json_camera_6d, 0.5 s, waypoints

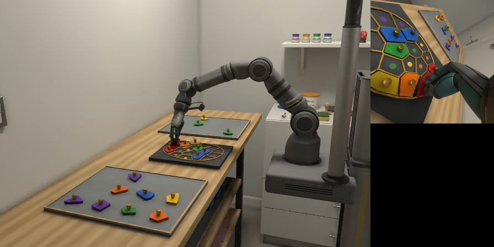R -38 62 1435, -9 90 43, -42 36 -84, 3, tips 13 30 104, 21 44 105, 5 48 106. Base. Camera 512, -2 -96 -28
{"arm": {"position": [-0.038, 0.062, 1.435], "rotation": [0.905, 0.250, -0.343, -0.416, 0.356, -0.837], "gripper": 0.003, "thumb": [0.013, 0.030, 0.104], "index": [0.021, 0.044, 0.105], "middle": [0.005, 0.048, 0.106]}, "base": [0.000, 0.000, 0.000]}

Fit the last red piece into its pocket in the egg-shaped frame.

{"arm": {"position": [-0.036, 0.072, 1.434], "rotation": [0.917, 0.221, -0.332, -0.391, 0.328, -0.860], "gripper": 0.000, "thumb": [0.014, 0.041, 0.101], "index": [0.019, 0.039, 0.104], "middle": [0.005, 0.041, 0.103]}, "base": [0.000, 0.000, 0.000]}
